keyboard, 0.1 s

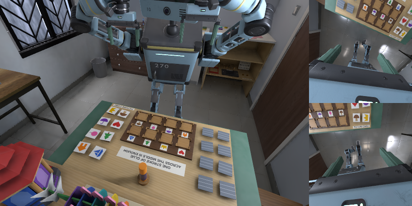R -132 234 705, 0 100 0, -99 0 15, 110. L 171 193 623, 0 100 -1, -99 0 15, 110. Base. Camera 1434, 1 64 77, 100 -2 0

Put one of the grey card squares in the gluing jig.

B 24 11 -1.2
